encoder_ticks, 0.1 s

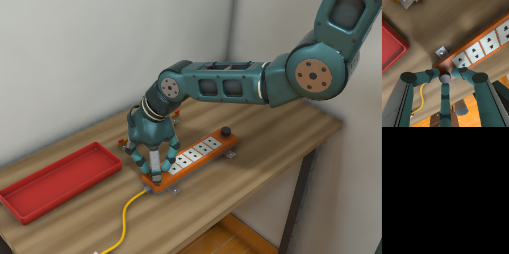R joints -18 3 68 7 -38 169, 397 112 47, -9 -4 -99, -90 -43 10, 29, tips 0 -23 152, 20 12 152, -20 11 152. Torso joints 845. Base. Camera -174 577 733, 57 -56 -61, -67 -74 5
1838,2082,2827,2125,1618,3966,29,0,-23,152,20,12,152,-20,11,152,845,0,0,2048

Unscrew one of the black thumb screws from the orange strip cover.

1838,2082,2827,2134,1617,3949,21,0,-19,152,16,10,152,-16,9,152,845,0,0,2048
